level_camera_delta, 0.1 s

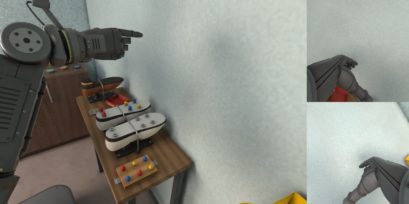R -78 85 442, 24 14 96, 97 -11 -22, 61, tips 13 -11 103, 13 89 104, 5 36 63, -8 34 56, -18 33 50. L -368 291 900, 93 9 -36, -36 -2 -93, 81, tips 13 10 103, 18 -89 104, 3 -89 105, -11 -90 102, -24 -88 86. Base. Camera 592, 2 53 85, 100 -3 0

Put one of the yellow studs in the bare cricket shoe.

R465502534522470523499t500500500i501500500m500501500r500501500l500500500 L500500500500500500500 B500500500
